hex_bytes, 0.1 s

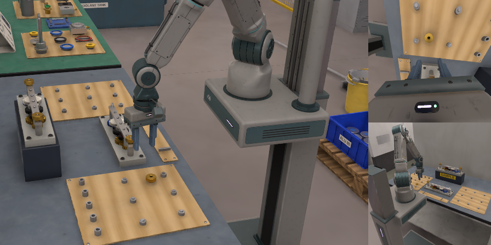R -78 770 1347, -1 100 1, -85 -1 -52, 42. Base. Camera 870, 2 46 89, 100 -5 0

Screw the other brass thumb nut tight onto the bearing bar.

84F8137FE7F67FA6369E3800800800
